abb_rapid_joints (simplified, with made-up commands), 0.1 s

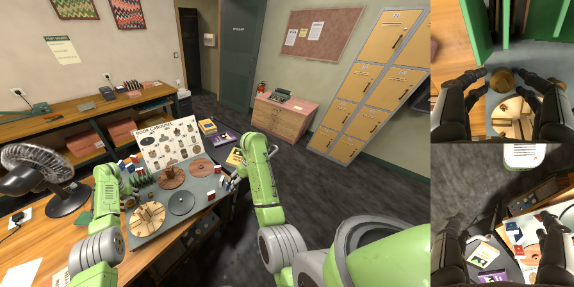R joints 7 -24 96 46 106 164 8, 469 -247 210, 0 0 -100, 0 100 0, 126, tips 18 -74 147, 18 74 147, -18 74 147, -18 -74 147. L joints 14 16 51 27 141 116 -123, 588 328 65, 0 0 -100, 35 -94 0, 53, tips 18 35 147, 18 -34 147, -18 -34 147, -18 34 147. Torso joints 837. Base. Head -14 40. Camera 117 -20 793, 74 -18 -64, -24 -97 0
T_ROB_R: MoveAbsJ [7.4,-23.9,95.6,46.5,105.7,164.0,8.4], v10, fine, tool0;
T_ROB_R: g_MoveTo 126.1;
T_ROB_R: Set_thumb [18.4,-73.8,146.7];
T_ROB_R: Set_index [18.4,73.6,146.7];
T_ROB_R: Set_middle [-18.4,73.6,146.7];
T_ROB_R: Set_ring [-18.4,-73.6,146.7];
T_ROB_L: MoveAbsJ [14.4,15.9,51.3,27.4,141.3,116.0,-122.8], v10, fine, tool0;
T_ROB_L: g_MoveTo 53.3;
T_ROB_L: Set_thumb [18.4,34.9,146.8];
T_ROB_L: Set_index [18.4,-34.4,146.9];
T_ROB_L: Set_middle [-18.4,-34.4,146.9];
T_ROB_L: Set_ring [-18.4,34.4,146.9];
Set_torso [836.8];
Set_base [0.0,0.0,0.0];
Set_head [-13.7,40.0];

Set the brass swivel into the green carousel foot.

T_ROB_L: MoveAbsJ [14.4,15.9,51.1,27.5,141.4,115.6,-122.5], v30, fine, tool0;
T_ROB_L: g_MoveTo 53.5;
T_ROB_L: Set_thumb [18.4,34.7,146.8];
T_ROB_L: Set_index [18.4,-34.7,146.9];
T_ROB_L: Set_middle [-18.4,-34.7,146.9];
T_ROB_L: Set_ring [-18.4,34.7,146.9];
